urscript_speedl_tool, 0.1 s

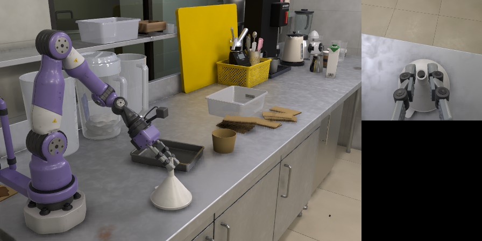R -26 447 885, 67 68 -29, -39 0 -92, 16. Camera 1410, 0 35 94, 100 0 0

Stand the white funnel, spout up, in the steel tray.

speedl(in_tool([0.049, -0.072, -0.091, 0.12, -0.01, -0.13]), a=5)
rq_move(215)
